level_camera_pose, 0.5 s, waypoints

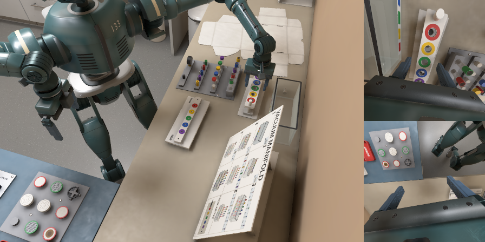R -368 684 542, -1 100 0, 17 1 98, 110. L 274 913 885, 0 100 1, -94 -1 35, 65. Base. Camera 992, -3 79 61, 100 4 0
R408671386499600500517501598110 L568728471500600501406499535065 B500500500

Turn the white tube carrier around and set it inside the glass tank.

R408671385 L568733472500600500406500535065
